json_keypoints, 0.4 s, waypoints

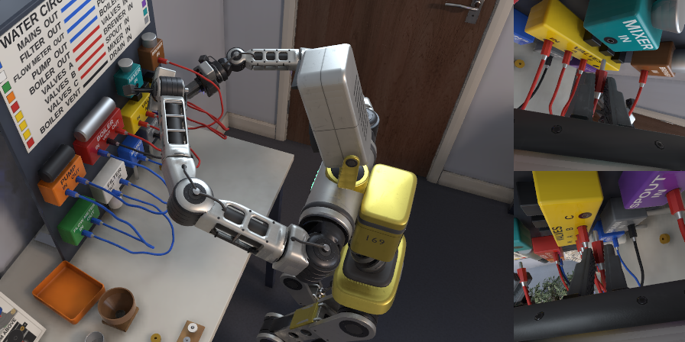R 600 -231 213, 56 77 -30, -2 -35 -94, 13. L 598 -89 344, 56 -55 -62, 5 -72 69, 13. Base. Camera -33 853 1265, 22 -63 -75, -94 -35 2
{"right": {"points": [532.6, -322.8, 249.6, 600.7, -224.8, 228.8, 600.0, -236.6, 197.7]}, "left": {"points": [530.5, -23.6, 418.1, 598.9, -101.2, 355.1, 597.3, -77.6, 332.6]}, "base": [0.0, 0.0, 0.000]}

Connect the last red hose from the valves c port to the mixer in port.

{"right": {"points": [550.5, -316.5, 250.1, 614.6, -216.9, 228.2, 614.6, -223.1, 209.1]}, "left": {"points": [550.8, -21.5, 414.9, 615.0, -99.4, 349.1, 614.6, -85.2, 335.0]}, "base": [0.2, 0.0, 0.000]}
